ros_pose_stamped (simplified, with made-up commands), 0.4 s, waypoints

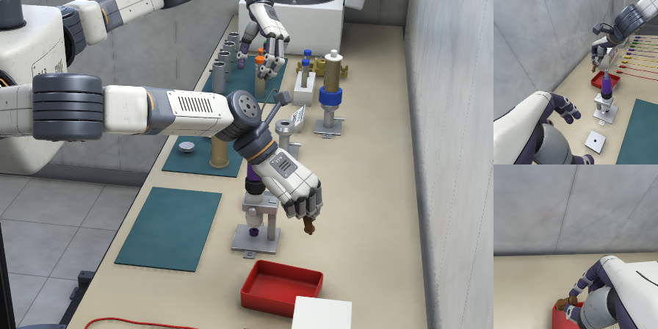R 659 -184 162, 20 24 -95, 82 -57 3, 3, tips 15 33 124, 17 57 125, 7 45 63, -10 42 56, -22 42 51. L 511 175 287, -26 -32 -91, -77 64 -1, 56, tips 16 -11 124, 24 -82 125, 6 -82 125, -10 -40 66, -21 -39 59. Camera 712 -1379 897, -12 87 -47, 99 15 2
right_pose: {position: {x: 0.6588, y: -0.1841, z: 0.1615}, orientation: {x: -0.873, y: -0.461, z: -0.146, w: 0.062}}
right_gripper: {position: 0.0031}
right_thumb: {thumb_x: 0.0150, thumb_y: 0.0329, thumb_z: 0.1242}
right_index: {index_x: 0.0165, index_y: 0.0571, index_z: 0.1252}
right_middle: {middle_x: 0.0068, middle_y: 0.0450, middle_z: 0.0627}
right_ring: {ring_x: -0.0099, ring_y: 0.0424, ring_z: 0.0561}
right_little: {little_x: -0.0219, little_y: 0.0417, little_z: 0.0509}
left_pose: {position: {x: 0.5106, y: 0.1746, z: 0.2869}, orientation: {x: 0.414, y: -0.886, z: 0.091, w: 0.188}}
left_gripper: {position: 0.0557}
left_thumb: {thumb_x: 0.0156, thumb_y: -0.0112, thumb_z: 0.1244}
left_index: {index_x: 0.0236, index_y: -0.0816, index_z: 0.1254}
left_middle: {middle_x: 0.0063, middle_y: -0.0822, middle_z: 0.1248}
left_ring: {ring_x: -0.0097, ring_y: -0.0403, ring_z: 0.0656}
left_little: {little_x: -0.0215, little_y: -0.0393, little_z: 0.0590}

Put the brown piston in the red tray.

right_pose: {position: {x: 0.6383, y: -0.2186, z: 0.1001}, orientation: {x: -0.910, y: -0.378, z: -0.159, w: 0.066}}
right_gripper: {position: 0.0000}
right_thumb: {thumb_x: 0.0162, thumb_y: 0.0433, thumb_z: 0.1215}
right_index: {index_x: 0.0178, index_y: 0.0467, index_z: 0.1217}
right_ring: {ring_x: -0.0106, ring_y: 0.0432, ring_z: 0.0553}
right_little: {little_x: -0.0212, little_y: 0.0409, little_z: 0.0514}
left_pose: {position: {x: 0.5106, y: 0.1747, z: 0.2866}, orientation: {x: 0.414, y: -0.886, z: 0.090, w: 0.188}}
left_gripper: {position: 0.0558}
left_thumb: {thumb_x: 0.0160, thumb_y: -0.0114, thumb_z: 0.1242}
left_middle: {middle_x: 0.0063, middle_y: -0.0820, middle_z: 0.1247}
left_ring: {ring_x: -0.0098, ring_y: -0.0403, ring_z: 0.0649}
left_little: {little_x: -0.0213, little_y: -0.0393, little_z: 0.0591}
